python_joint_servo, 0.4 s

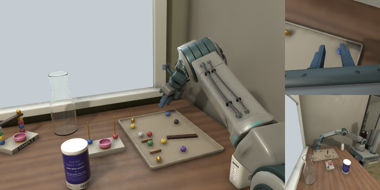R joints 1 63 -27 56 56 50 115, 825 -105 71, 46 21 -87, 40 -92 -1, 31. Torso joints 488. Base. Camera -185 346 541, 88 -30 -36, -33 -94 -2
arm.servo_j([0.018, 1.093, -0.474, 0.970, 0.973, 0.879, 2.014])
arm.gripper.move(0.031)
torso.move(0.488)
base.move(0.000, 0.000, 0.000)

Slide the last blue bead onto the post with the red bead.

arm.servo_j([0.051, 1.125, -0.471, 0.917, 0.976, 0.888, 2.019])
